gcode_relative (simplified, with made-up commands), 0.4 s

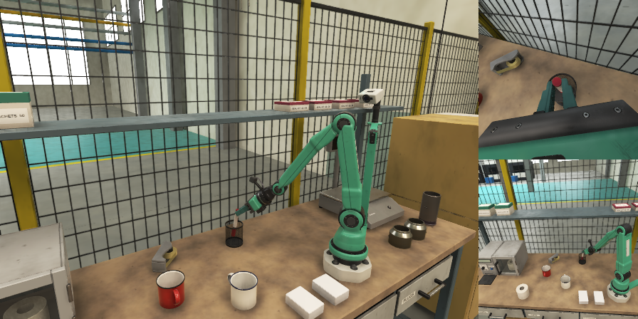R 442 39 156, 78 7 -62, 8 -100 0, 15. Camera -79 1039 678, 45 -86 -25, -89 -46 0

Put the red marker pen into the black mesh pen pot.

G91 G1 X1.9 Y0.5 Z-17.0 A0.1 B0.0 C0.2 S33.9
